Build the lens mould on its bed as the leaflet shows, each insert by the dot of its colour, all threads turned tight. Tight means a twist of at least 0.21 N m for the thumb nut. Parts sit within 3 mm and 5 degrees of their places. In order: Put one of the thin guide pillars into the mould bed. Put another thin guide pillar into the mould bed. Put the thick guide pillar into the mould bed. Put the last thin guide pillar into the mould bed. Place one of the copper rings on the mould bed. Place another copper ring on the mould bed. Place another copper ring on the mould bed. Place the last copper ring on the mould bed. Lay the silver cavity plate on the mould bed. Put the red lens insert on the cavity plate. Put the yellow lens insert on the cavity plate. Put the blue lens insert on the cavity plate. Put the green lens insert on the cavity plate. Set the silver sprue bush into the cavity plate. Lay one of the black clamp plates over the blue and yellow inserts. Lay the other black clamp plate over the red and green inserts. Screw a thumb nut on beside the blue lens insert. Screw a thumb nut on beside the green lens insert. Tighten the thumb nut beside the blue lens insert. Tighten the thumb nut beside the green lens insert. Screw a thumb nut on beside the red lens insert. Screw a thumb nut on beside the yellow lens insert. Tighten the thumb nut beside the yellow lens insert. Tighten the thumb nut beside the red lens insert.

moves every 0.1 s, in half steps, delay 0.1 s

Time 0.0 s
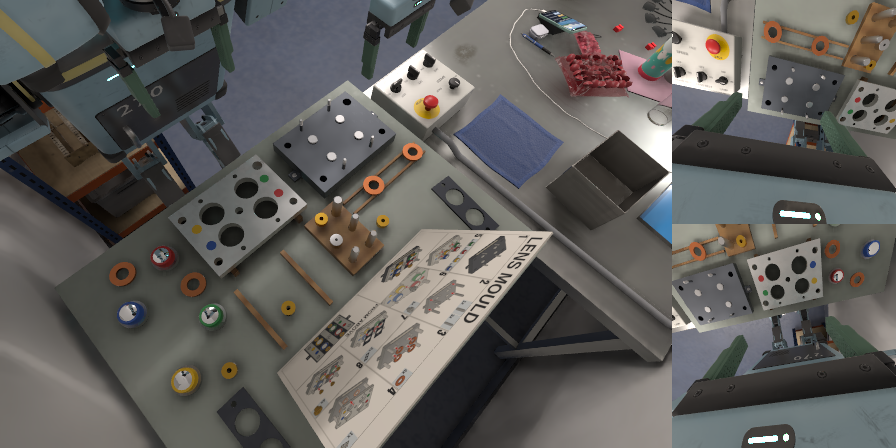C566 R457594340500600500428500430110e408554282 L532612381500600499428499431110e529558458

hold
R500508500e526538488 L500508500e493496497
R502522500500500502500e562598477 L502524500e486496495
R501536498e580630481 L501536498500500502500e485506495
R501534498e570622494 L500532500e485514497
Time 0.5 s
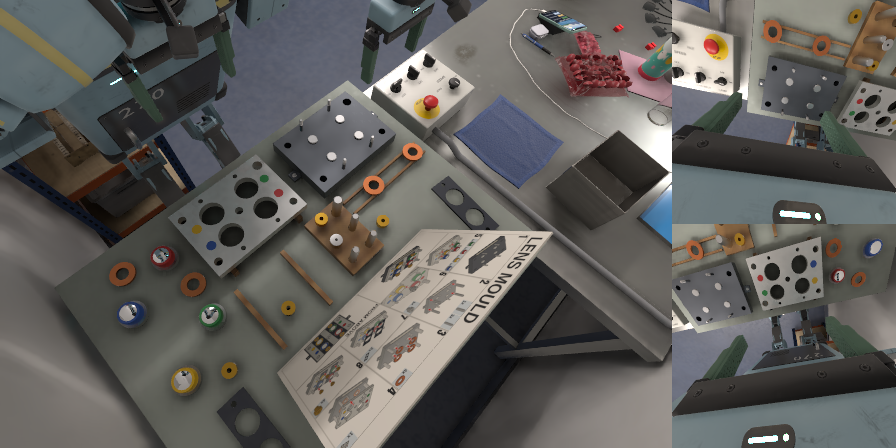C566 R457597340499600501428500430110e414564280 L532616380500600499428499431110e528558458

R500522500e546578502 L499518502500500498500e486508501
Re519532504 L499504502e488498501
hold
hold
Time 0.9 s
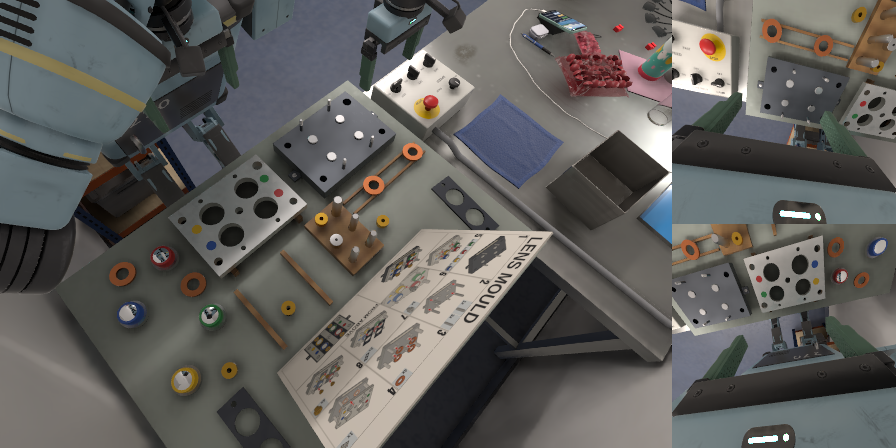C566 R457601340499600500428500430110e425582280 L532620381500600499428500431110e525559457

hold
L500500500
hold
L500500502
L506500507498496500500
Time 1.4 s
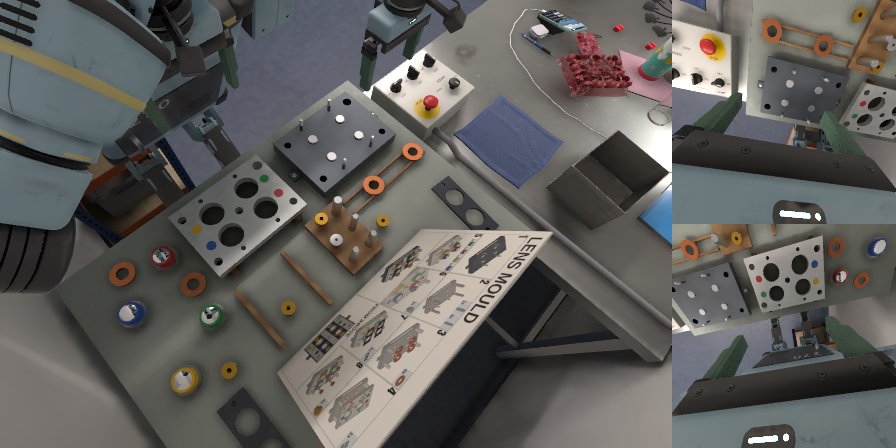C566 R457601340499600500428500430110e425582280 L532619381500600499428499431110e525559457

L513498511496492501500
L517498519496490501500
L522498524494488501500
L525500527492484502500e497522538
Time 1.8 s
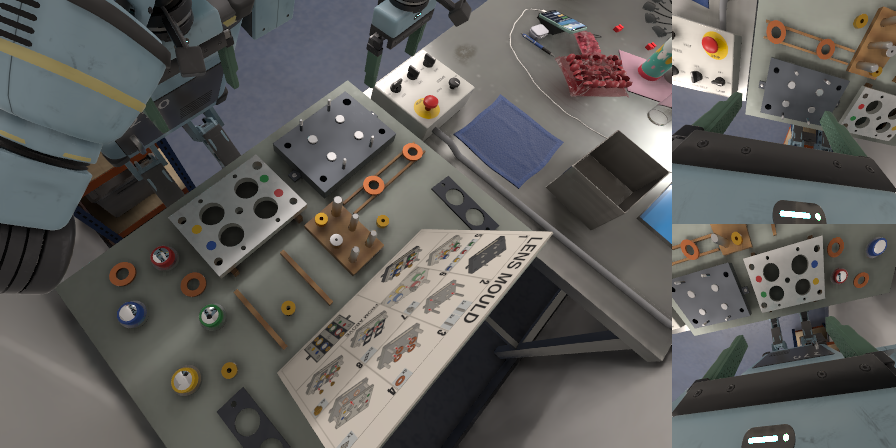C566 R457601339499600500428500430110e425582280 L535619383500600497431498427110e525561461

L526502531493482504500e495526540
L526504533491480506500e498536544
L527510535489480507500e500548545
L527514535490480509500e502556545
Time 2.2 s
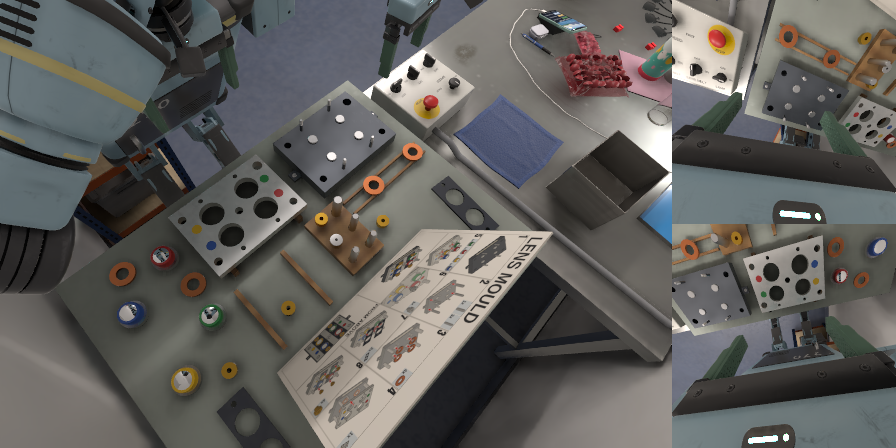C566 R457601339499600500428500430110e425582280 L540619390497599490442490419110e524568470

L524522533490478511500e504564542
R500500500 L521526528488480511500e505570538
L517532521487482513500
L513538511489484515500
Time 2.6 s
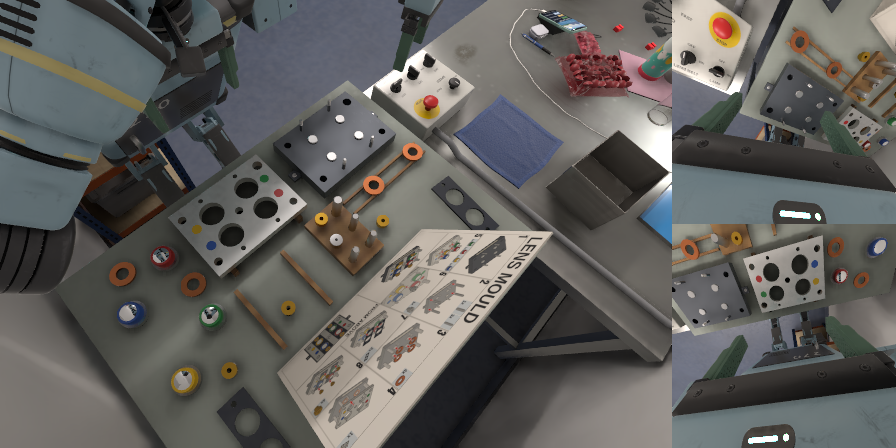C566 R457601340499600500428500430110e425582280 L545624397492598480456479413110e525582479

L506542501490488517500
L499542488490492517500e518586500
L494544475492494516500e525588484
L489544462492498518500e529584473
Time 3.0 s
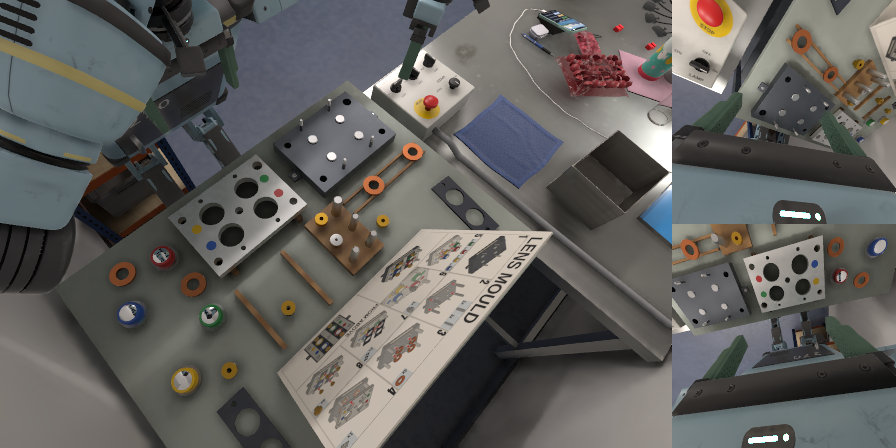C566 R457601340499600500428500430110e425582280 L547633397482594470468466411110e528601482

L483542453494504518500e531582456
L478534440495508514500e532576445
L472530433498510509500e534564433
L473526428501512506500e534550424
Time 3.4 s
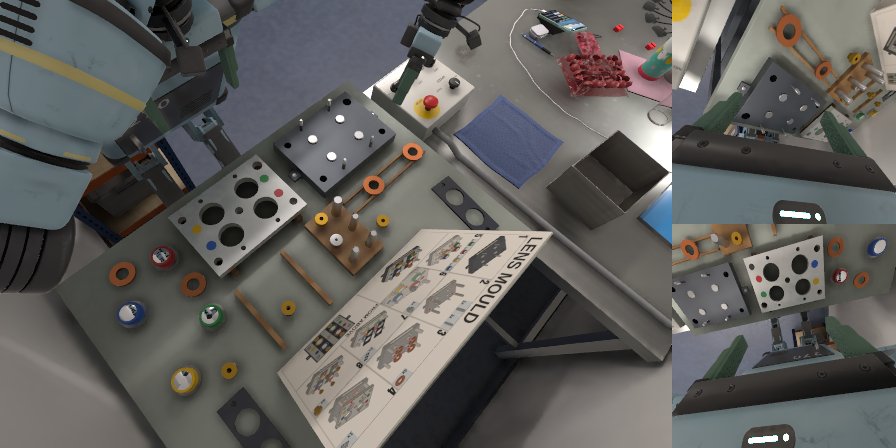C566 R457601340499600500428500430110e425582280 L544641387470589466471458414110e535619473

L477524427504516501500e532540417
L479522429505518495500e529530411
L479518429506520490500e526518410
L482514430509520488500e524506408
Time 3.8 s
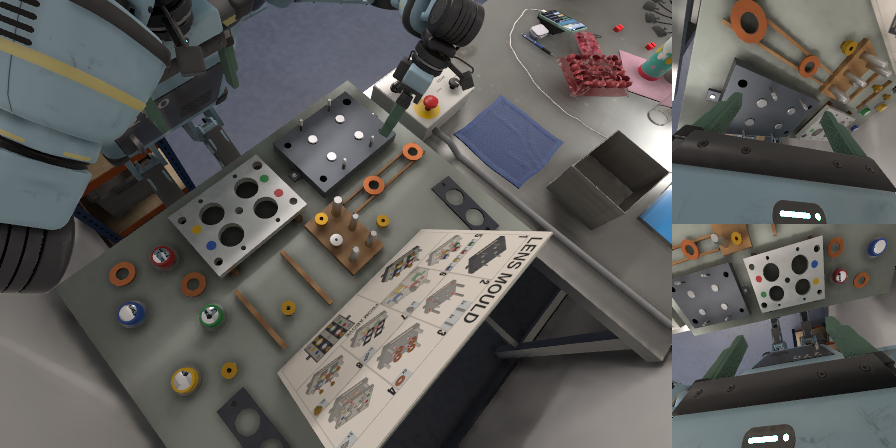C566 R457601340499600500428499430110e425582280 L538647371466590473462460417110e542628455

L483508434510520483500e519494407
L483504438510518481500e513490417
L484500442510518479500e510482420
L486498450510516479500e507476424
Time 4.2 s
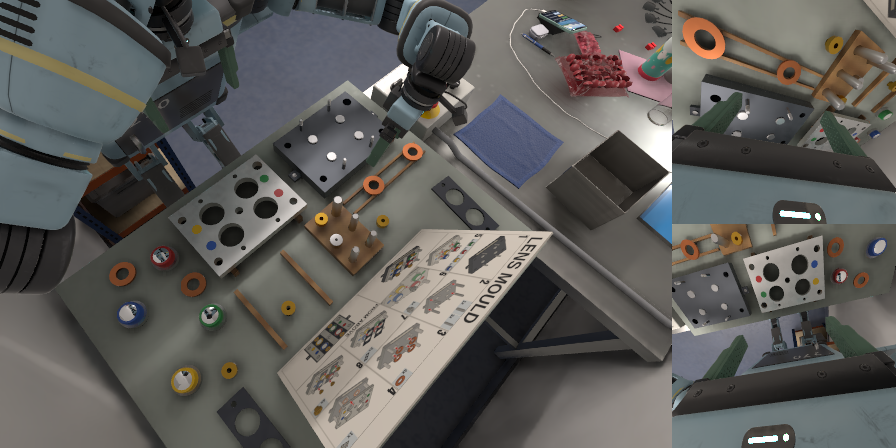C566 R457601339499600500428499430110e425582280 L534649356473595485445472421110e546628435

L488494456510514479500e503476434
L489492462508512480500e500476440
L490490465508512482500e498474449
L493492471507510484500e498474457
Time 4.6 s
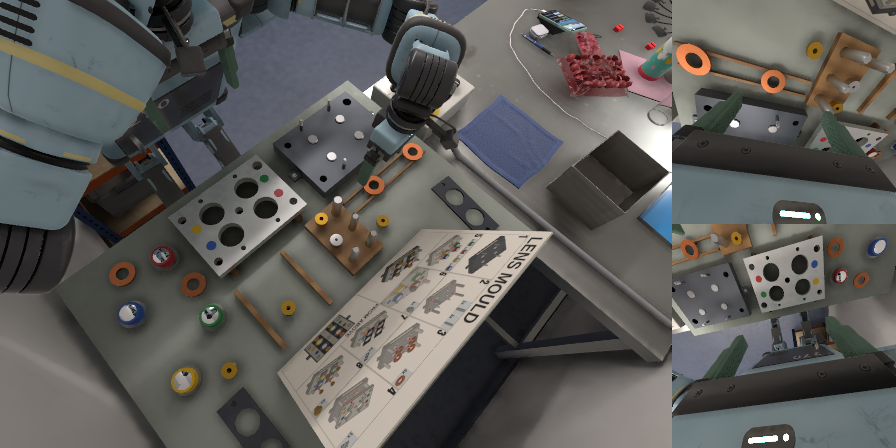C566 R457601339499600500428499430110e425582280 L531648346487599495433487426110e547623420

L495492477505506485500
L496496484504504489500
L498494490503504493500
L499498494501502496500
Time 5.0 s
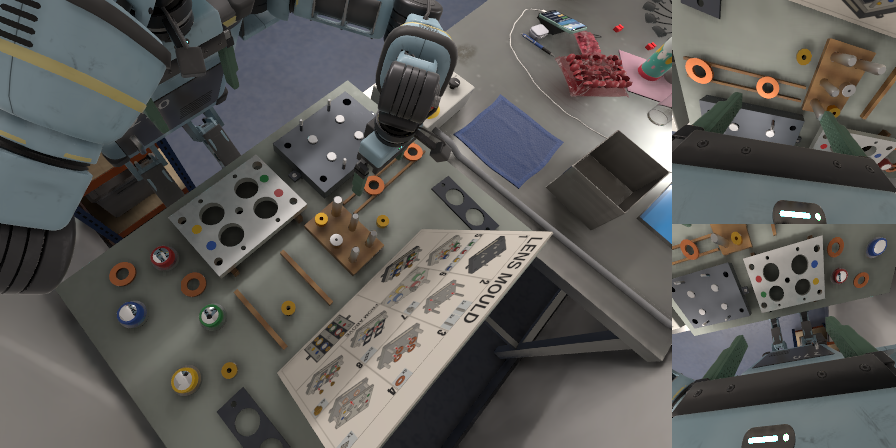C566 R457601339499600500428500430110e425582280 L530646340498600499429498430110e547619412

hold
L500500500
hold
hold
L499498488500500500460e498490492
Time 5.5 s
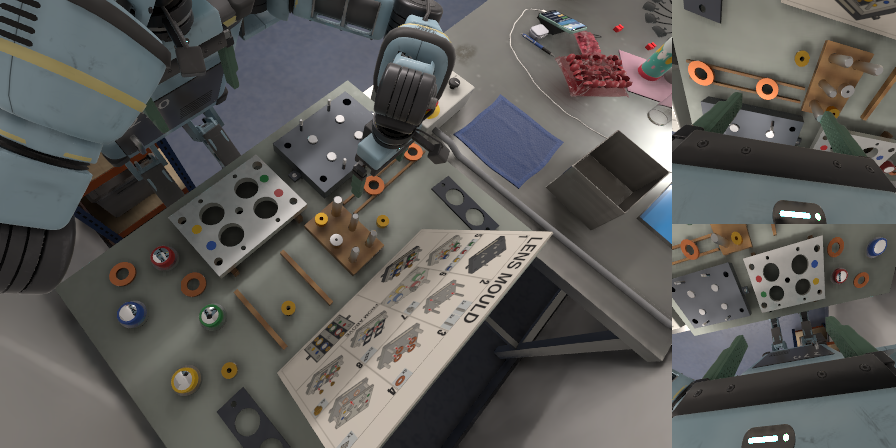C566 R457601340499600500428500430110e425582280 L530646340500600500428500430110e547618410

L498496474500500500460e497478480
L495492452500500500460e493464463
L494492432500500500460e485456446
L495486415500500500460e476444434
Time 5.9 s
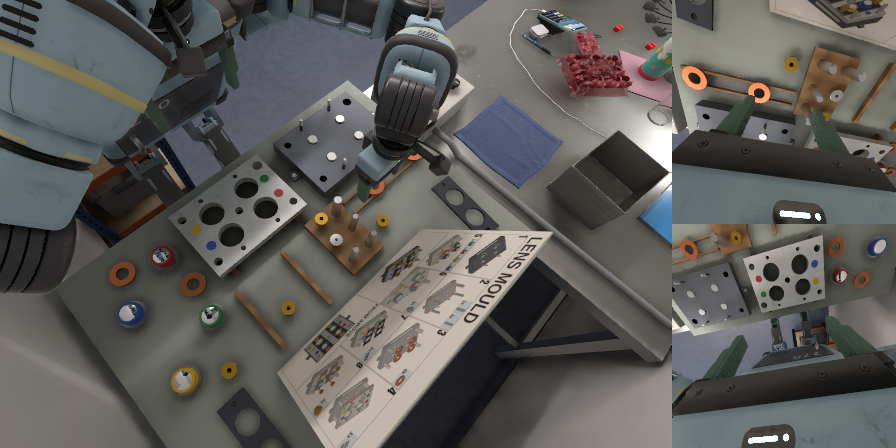C566 R457601340499600500428499430110e425582280 L529645332500600500428500430070e546614406

L496488413500500500472e471456429
L496492429
L496498448
L499506469
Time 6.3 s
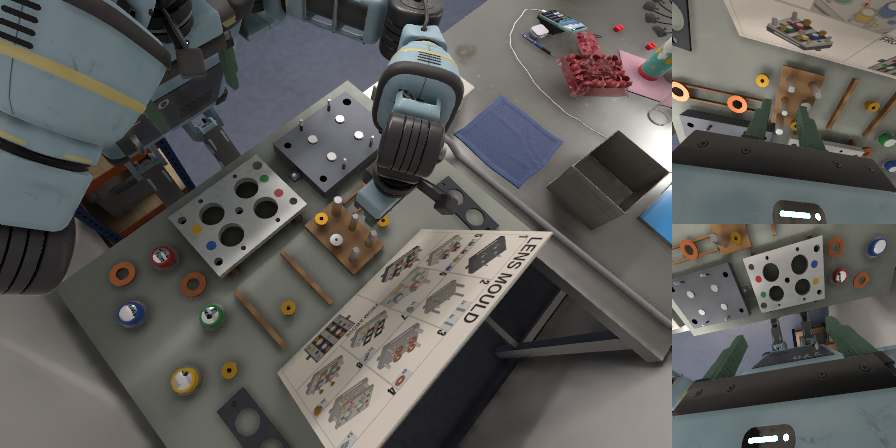C566 R457601339499600500428500430110e425582280 L529643315500600501428500430035e540605391

L499520488
L500518498
L500510500
L500504500
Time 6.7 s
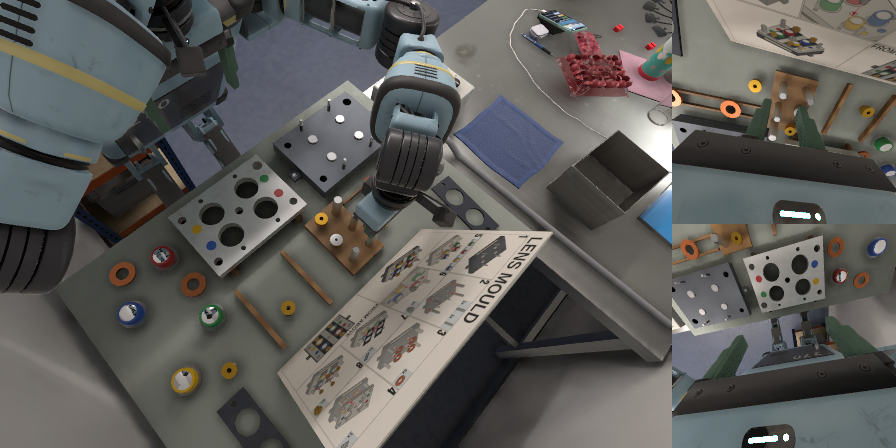C566 R457601340499600500428500430110e425582280 L528645313500600500428500430035e538606388

hold
hold
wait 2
L500516502
L500536502
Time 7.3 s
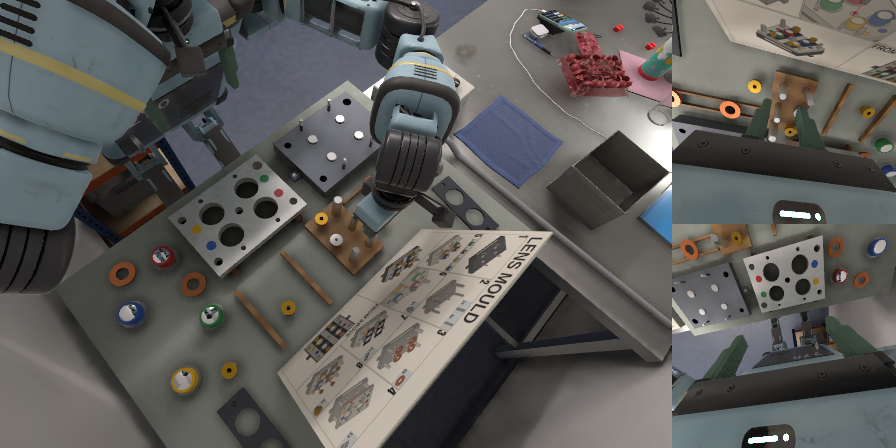C566 R457601340499600500428500430110e425582280 L528646313500600500428500430035e538607388

L500558502
L500570502
L500564502e502530508
L500548500498502500500e501520506
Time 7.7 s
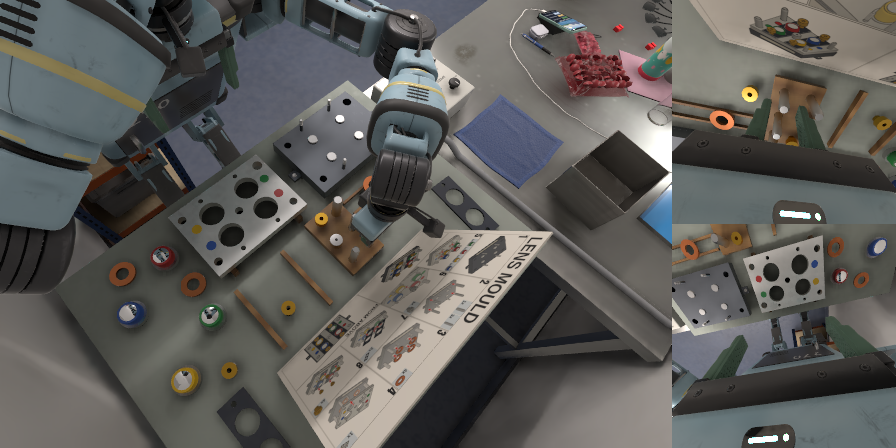C566 R457601339499600500428500430110e425582280 L529659313500600500428500430035e539613389

L500524500e503506503
L498510500e500506502
hold
L500500500500500500472
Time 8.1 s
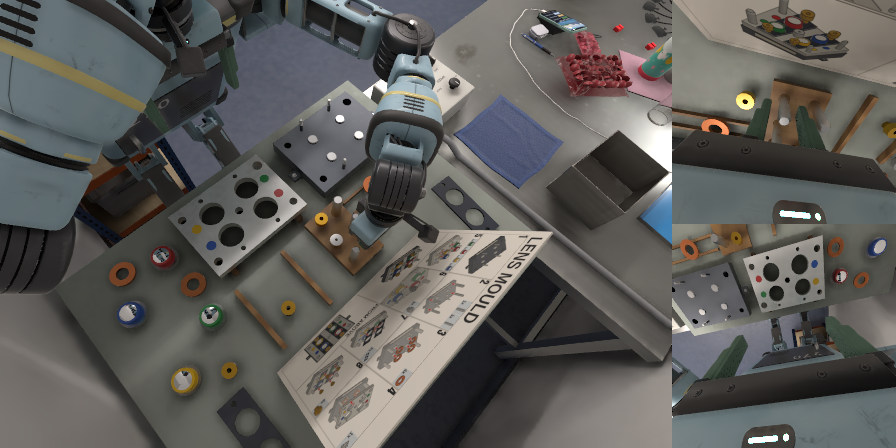C566 R457601340499600500428500430110e425582280 L528664313500600500428500431035e539616390

hold
hold
L500498500
hold
